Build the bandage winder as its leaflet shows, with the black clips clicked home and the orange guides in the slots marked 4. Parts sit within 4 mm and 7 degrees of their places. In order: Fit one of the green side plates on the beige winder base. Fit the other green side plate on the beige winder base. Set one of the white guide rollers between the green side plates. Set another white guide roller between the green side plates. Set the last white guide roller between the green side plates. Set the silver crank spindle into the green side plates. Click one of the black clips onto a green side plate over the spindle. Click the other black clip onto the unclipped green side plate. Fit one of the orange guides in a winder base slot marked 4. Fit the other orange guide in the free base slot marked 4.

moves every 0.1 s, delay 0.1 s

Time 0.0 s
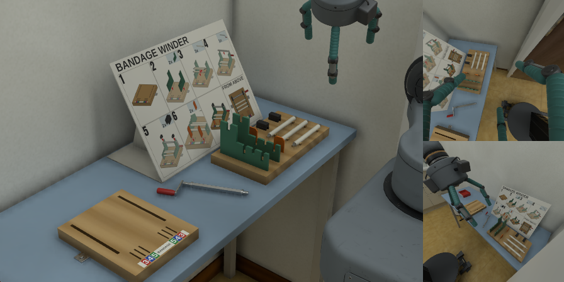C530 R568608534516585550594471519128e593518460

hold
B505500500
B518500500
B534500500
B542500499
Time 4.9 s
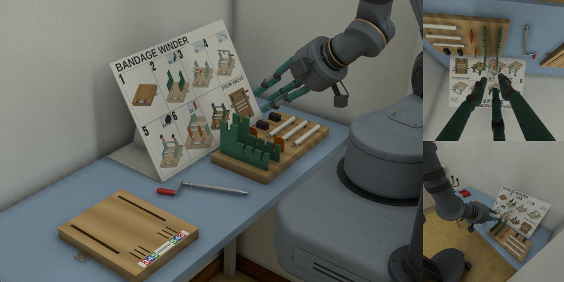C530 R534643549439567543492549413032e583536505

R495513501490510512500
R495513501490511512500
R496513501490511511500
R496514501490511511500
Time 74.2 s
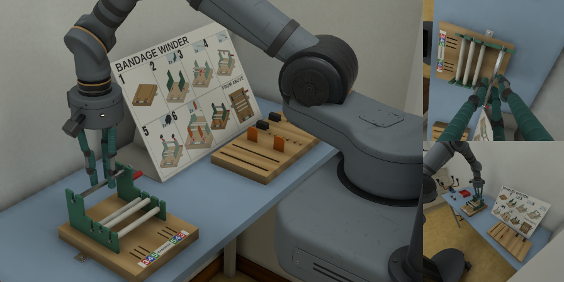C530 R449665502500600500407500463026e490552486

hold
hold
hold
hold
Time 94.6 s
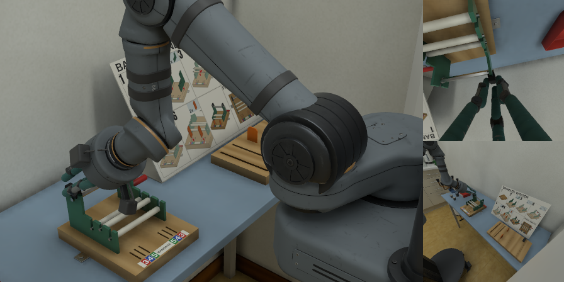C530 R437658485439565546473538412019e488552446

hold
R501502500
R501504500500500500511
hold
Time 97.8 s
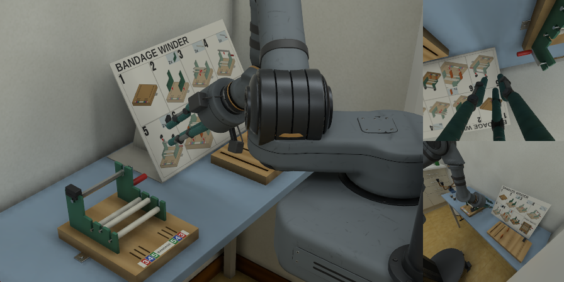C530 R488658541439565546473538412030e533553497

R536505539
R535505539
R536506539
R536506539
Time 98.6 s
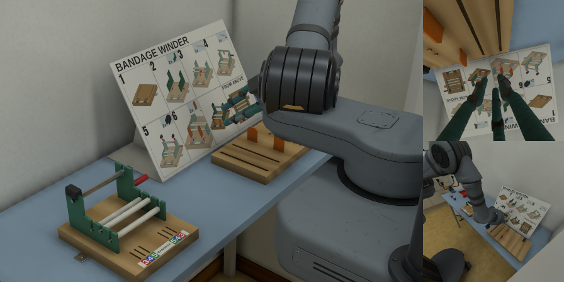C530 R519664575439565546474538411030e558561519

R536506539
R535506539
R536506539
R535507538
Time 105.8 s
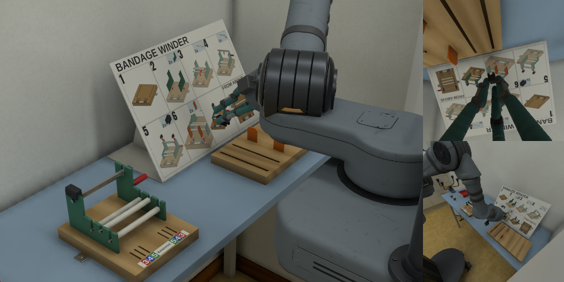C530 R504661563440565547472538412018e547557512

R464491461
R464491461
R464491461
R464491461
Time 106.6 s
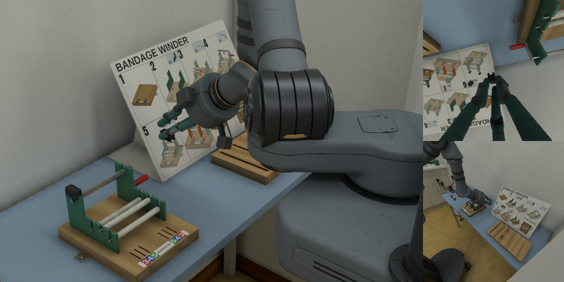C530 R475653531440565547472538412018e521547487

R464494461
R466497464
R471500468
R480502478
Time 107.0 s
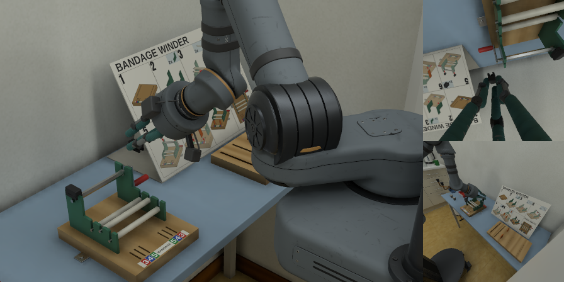C530 R460652514440565547473538412018e509545473

R489502487
R495502494
R497501497
hold
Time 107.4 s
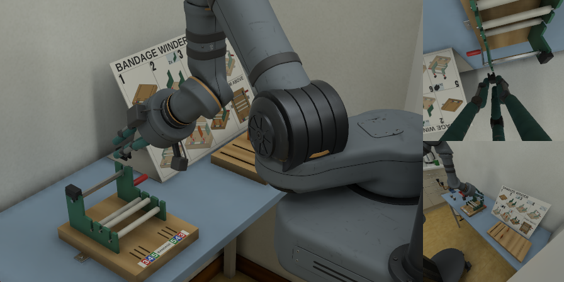C530 R458652512440565547473538412018e506546470

R499500500
hold
hold
hold
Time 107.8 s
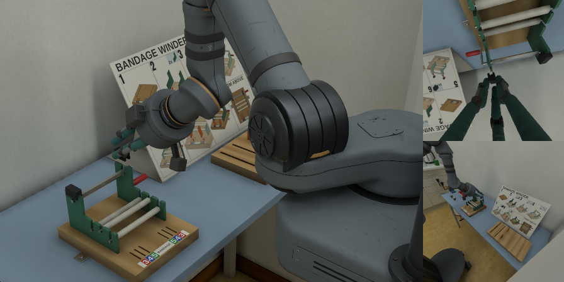C530 R457652512440565547473538412018e506546470

hold
hold
hold
hold
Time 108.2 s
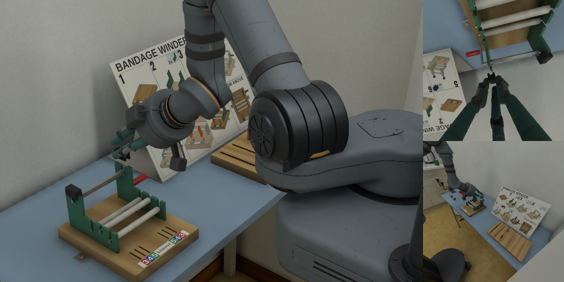C530 R457652512440565547473538412018e506546470

hold
hold
hold
hold
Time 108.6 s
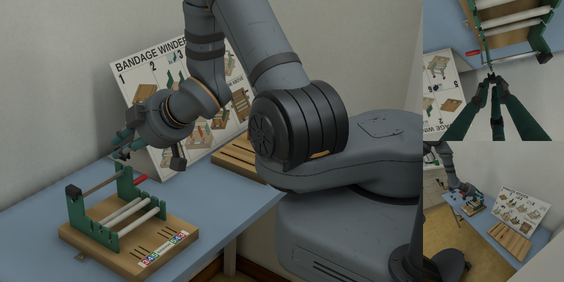C530 R457652512440565547473538412018e506546470

hold
hold
hold
hold
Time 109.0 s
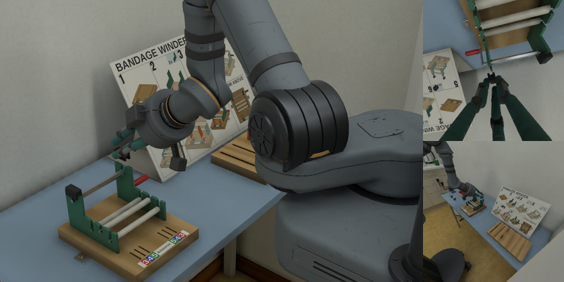C530 R457652512440565547473538412018e506546470

hold
hold
hold
hold
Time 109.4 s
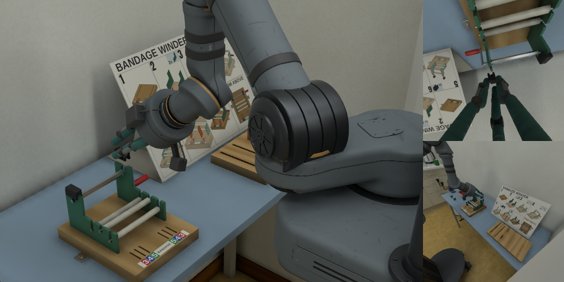C530 R457652512440565547473538412018e506546470

hold
hold
R500505500
R500509500
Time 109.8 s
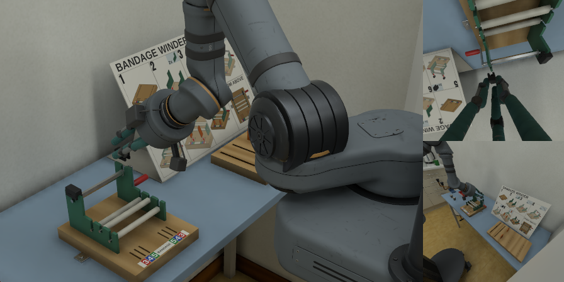C530 R457654512440565547473538412018e505547470

R500511500
R501511500
R501510499
R500508499
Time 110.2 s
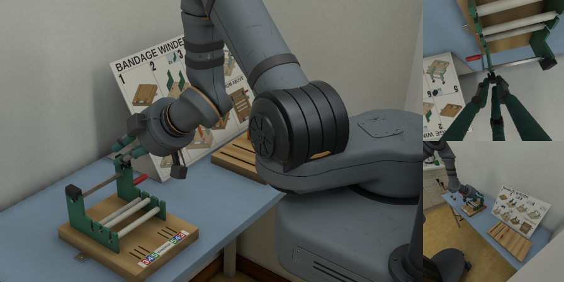C530 R458658512440565547473538412018e504551473

R500505500
hold
hold
hold
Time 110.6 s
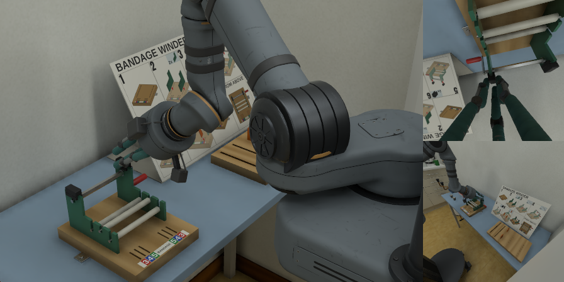C530 R457658512439564547473538412018e504552473

hold
hold
hold
R500503500
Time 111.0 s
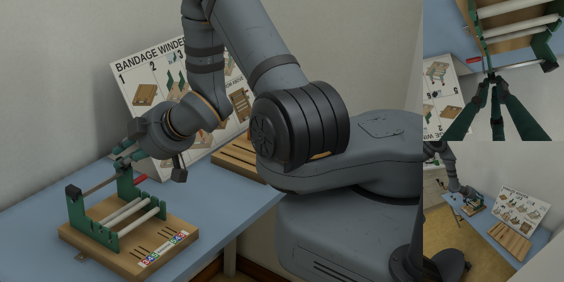C530 R458658512439564547473538412018e504552473

R499505500
R498508501499500499500
R497512501
R497514502
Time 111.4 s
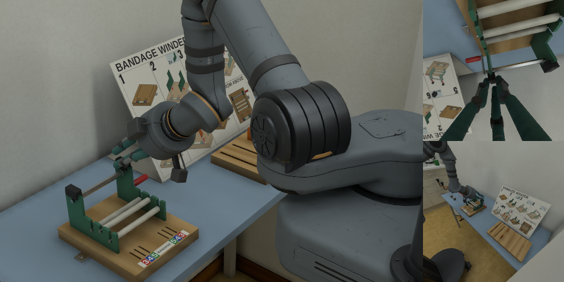C530 R457658512439564547473539412018e504553473

R498515501
hold
R498514501
R498513501
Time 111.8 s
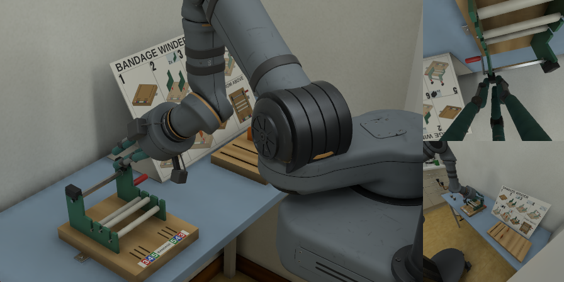C530 R457659512439563547473539412018e504553474

R498510500
R499506500
R500502499
R501499499
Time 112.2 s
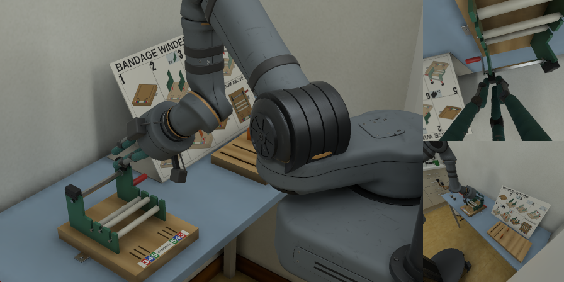C530 R457659512439564547473538412018e504552473

R501498498
R501497499
R501498499500500500500
hold
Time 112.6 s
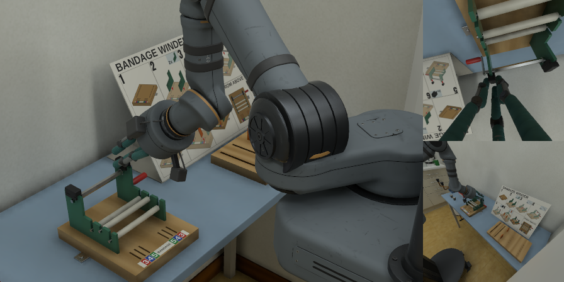C530 R457658512439564547473538412018e504552473

hold
hold
hold
hold
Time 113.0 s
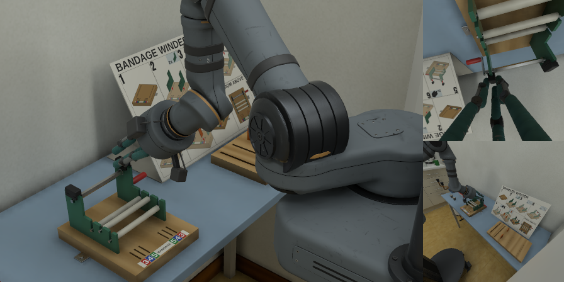C530 R457658512439564547473538412018e504552473

hold
hold
hold
hold
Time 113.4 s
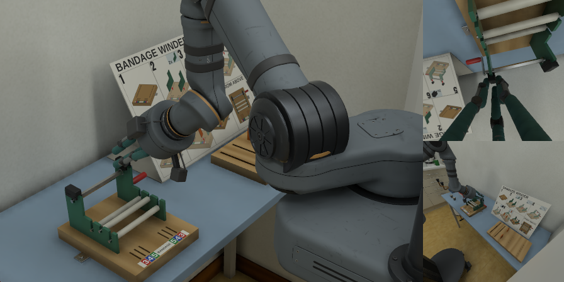C530 R457658512439564547473538412018e504552473

R501501500
R501503500500500500511
hold
R500501499
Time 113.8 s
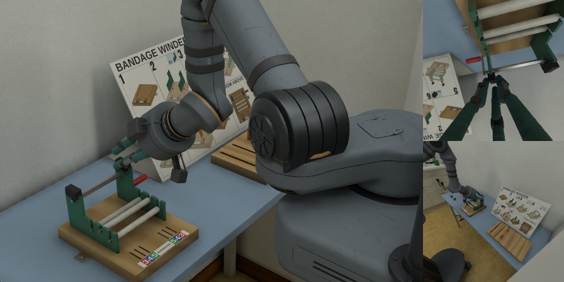C530 R458659512439564547473538412027e504553473

hold
hold
R501497499
R502493499
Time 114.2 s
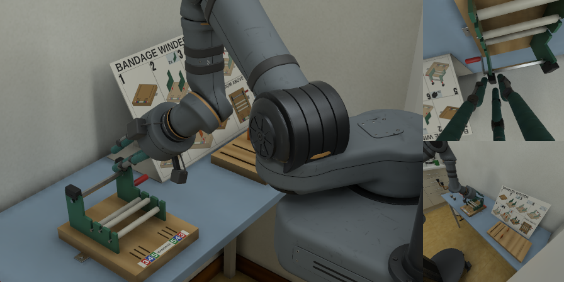C530 R458658511439564547473538412030e504552473

R504488498e507488492
R505485497
R504487496
R502491498
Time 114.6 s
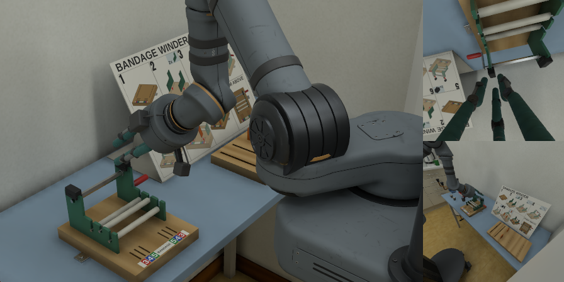C530 R459653510439564547473538412030e507547470

R501496500
R500499500
hold
hold
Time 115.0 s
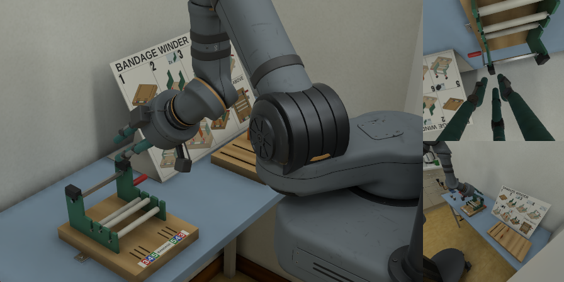C530 R460652510439564547473538412030e507546469

hold
R500498500
R500491500e500490499
R500482500e500481500
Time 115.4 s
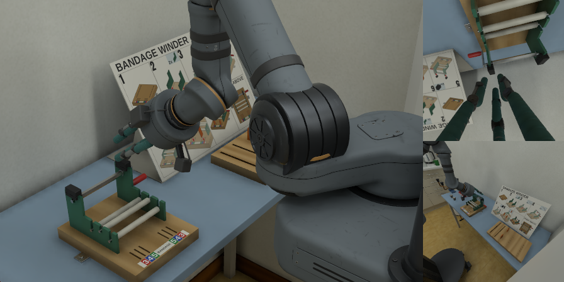C530 R459650510439564547473538412030e508544469

R500476501e500476500
R501475501e500474499
R500476500e500475499
R500481500e499480502
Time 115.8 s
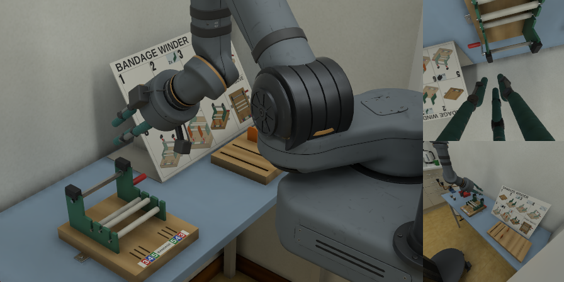C530 R460639510439564547473538412030e508533468

R500489500e499488503
Re500496500
hold
hold
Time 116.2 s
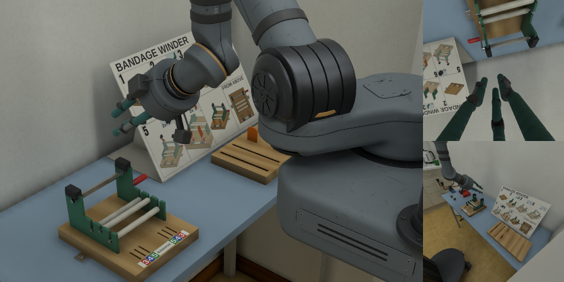C530 R459637510439564547473538412030e508531469

hold
hold
hold
hold
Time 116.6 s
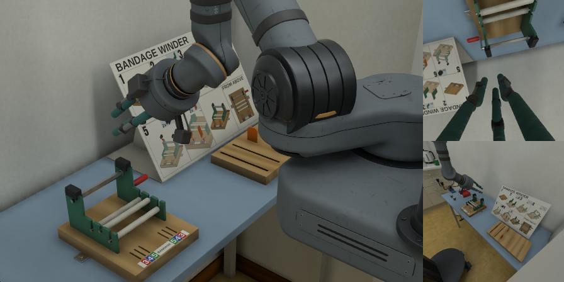C530 R460637510439564547473538412030e508531469

hold
hold
hold
R506499503500499499497
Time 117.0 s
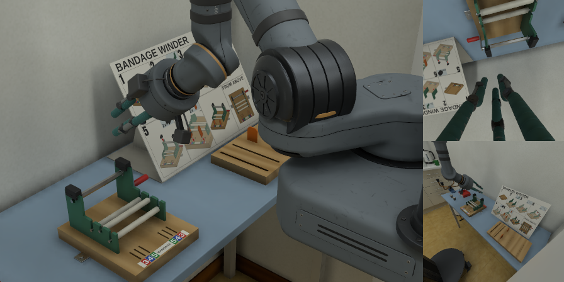C530 R460637510439564547473538412030e508531469

R513499507501499499500
R525500514503498499500
R536504520504496498500
R544509524505495498500
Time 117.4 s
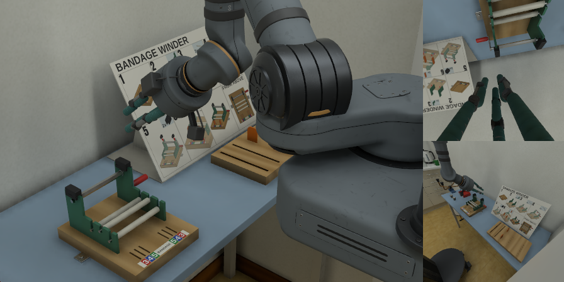C530 R472637517439564547478543413027e516531476

R547514526505495498500
R547517525505495497500
R547518525505496497500
R547518525505496497500
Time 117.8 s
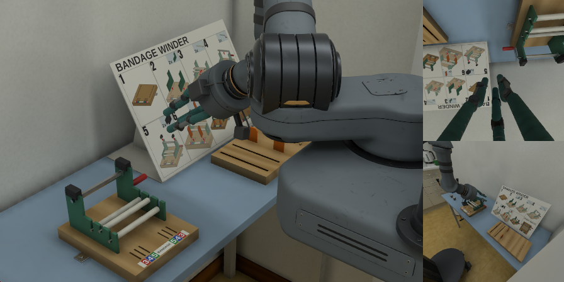C530 R490644526438563548484550415027e535539491

R547518525505495497500
R547519525505495497500
R546519525505496497500
R547519525506496497500
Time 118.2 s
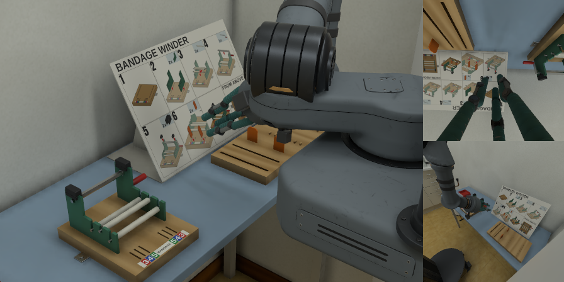C530 R510652537437561548493557418027e556548501

R547518525506496497500
R547518525505496497500
R546518525505495497500
R546519525505495497500
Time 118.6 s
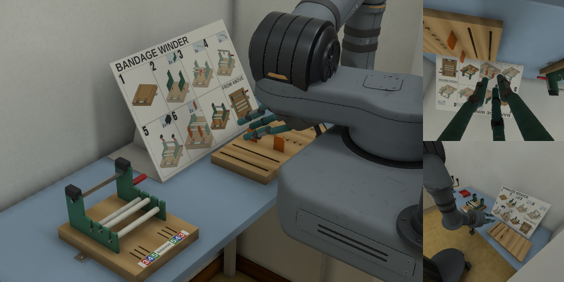C530 R530660547436559549501564423027e574557507

R546518525505496497500
R543516524505497497500
R538514521505497497500
R526509514503498498500
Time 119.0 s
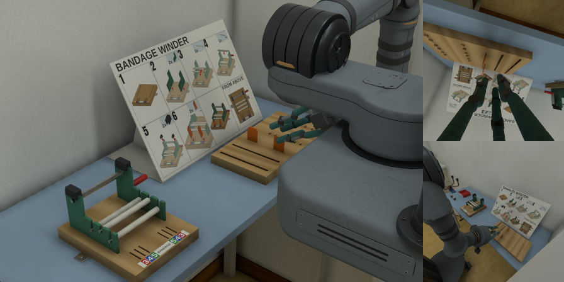C530 R549667557435558549508569428027e587567511

R515505508
R507502504501500499500
R504501502
hold
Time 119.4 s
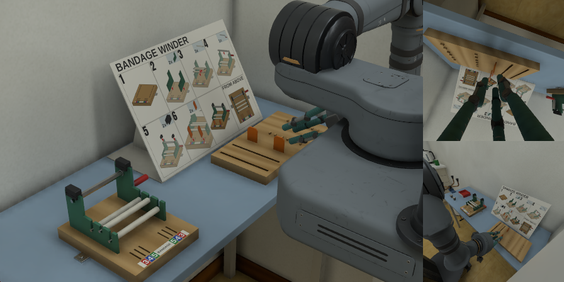C530 R553668560435558549510570430027e590569512

hold
R500500500
hold
hold
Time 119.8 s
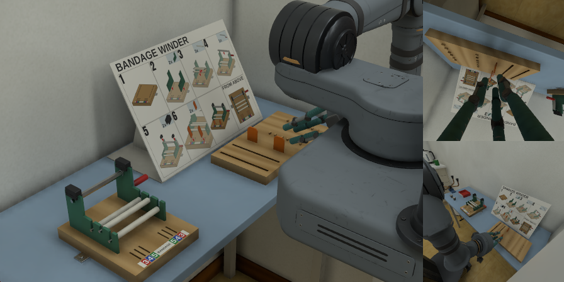C530 R553669560435558549509570430027e590569512

hold
hold
hold
hold
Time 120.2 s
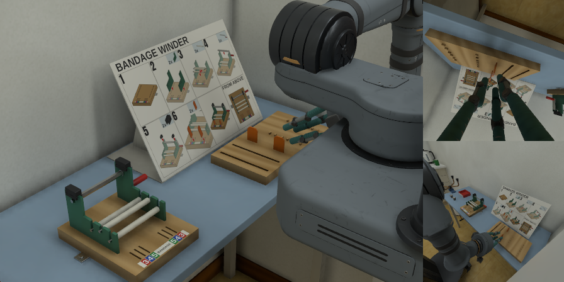C530 R553669560435558549509570430027e590569512

hold
hold
hold
R498504502
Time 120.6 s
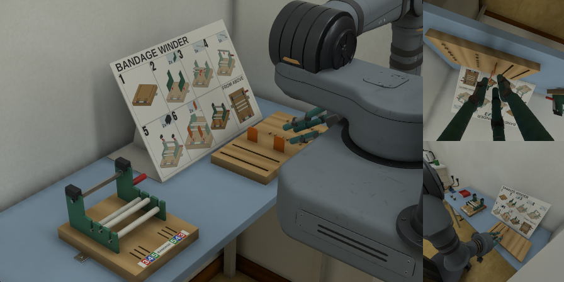C530 R553669560435558549509570430027e590569512

R494508504
R490514507
R487518509
R488517509
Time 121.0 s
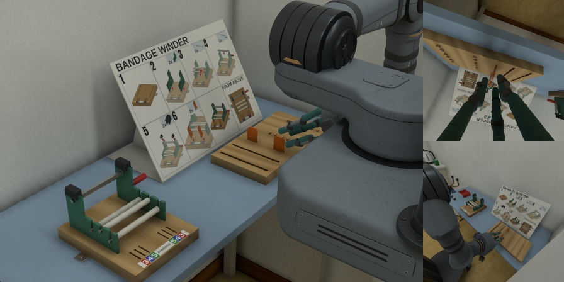C530 R549675563435558549510570430027e588574515

R491513507
R494509504
R496506503501500500500
hold
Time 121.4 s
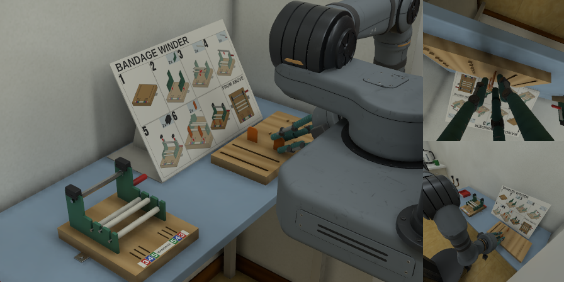C530 R546679565435558549510571430027e585579516

R499501501
R500500500500500500473
R500500500e493502494
Re495502492
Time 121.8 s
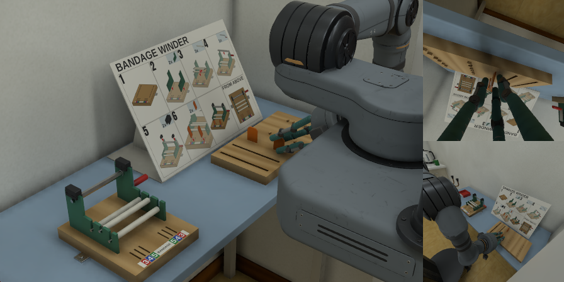C530 R546679565435558549510571430015e585579516

hold
R500500500
hold
hold
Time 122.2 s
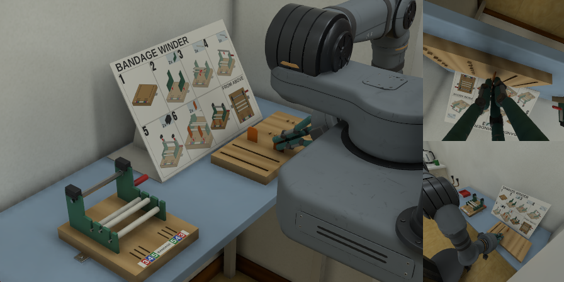C530 R546679565435558549510571430007e584580515

hold
hold
hold
hold
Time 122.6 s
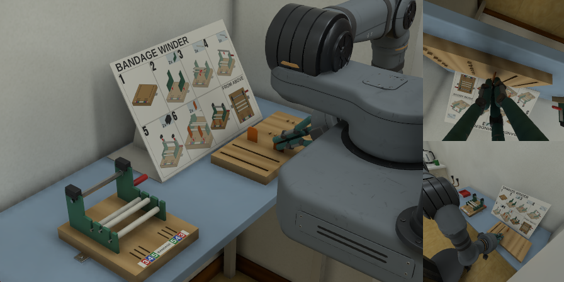C530 R546679565435558549510571430007e584580515

hold
hold
hold
R500497500
